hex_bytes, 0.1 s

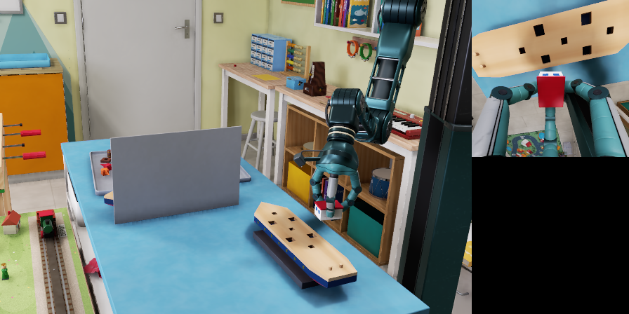R 240 495 1066, -1 100 1, 32 -1 95, 36, tips 0 -27 152, 25 14 152, -21 12 151. Base. Camera 624, 1 34 94, 100 -3 0

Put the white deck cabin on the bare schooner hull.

7BA6E87E58007F87ACDA6800800800800800800800800800800800800
